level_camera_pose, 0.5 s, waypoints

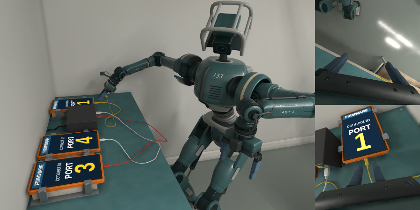R -346 587 1397, -62 77 -18, -26 2 97, 29. L 291 503 646, 0 100 0, 58 0 -81, 110. Base. Camera 666, 2 41 91, 100 -4 0
R413647599438577482474502597029 L573626411500600500558500419110 B500500500

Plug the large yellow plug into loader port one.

R416644611438577514523502597029
